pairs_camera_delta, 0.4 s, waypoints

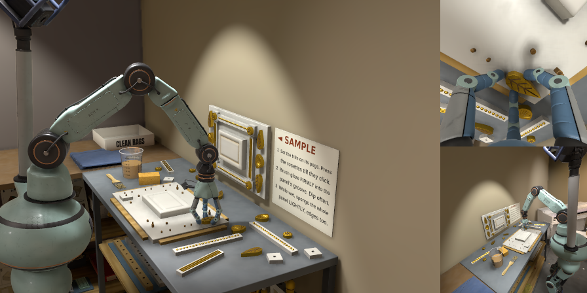R -53 267 1691, -2 97 22, 82 -11 56, 40, tips 0 -27 146, 24 14 146, -25 15 147. Base. Camera 755, 1 -96 -27

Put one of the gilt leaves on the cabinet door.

position x=+2 y=-16 z=-5 grip=+2 thumb thumb_x=+0 thumb_y=+0 thumb_z=+0 index index_x=+1 index_y=+1 index_z=+1 middle middle_x=+0 middle_y=+0 middle_z=+0 | base forward=+0 left=+0 turn_left=+0.0
